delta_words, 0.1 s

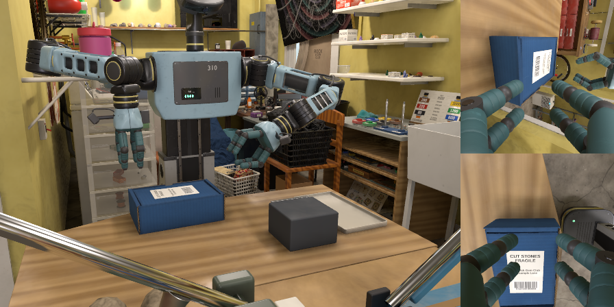R -251 252 952, 1 100 0, -38 1 93, 40, tips 19 -28 131, 19 28 131, -19 28 132, -19 -29 131. L 19 264 1032, -82 47 -33, -43 -88 -18, 30, tips 19 23 131, 19 -23 131, -19 -23 131, -19 23 131. Base. Camera 1290, 0 24 97, 100 1 0

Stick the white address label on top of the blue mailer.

R left 66 up 17 near 11 tipaway 0 open 1t500499501i500500500m500500500r500501500 L right 0 tipaway 0 open 1t500500500i500500501m500500500r500500500 B500500500
